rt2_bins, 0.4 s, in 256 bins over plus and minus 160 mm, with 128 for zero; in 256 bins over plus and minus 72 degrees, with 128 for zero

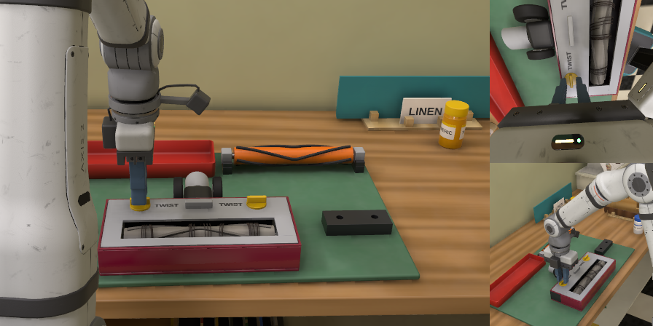R 471 101 80, 0 0 -100, -93 -37 0, 18. Base. Camera -309 -279 587, 85 24 -47, 29 -96 3

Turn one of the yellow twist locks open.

0 128 128 124 128 128 128 214 128 128 128
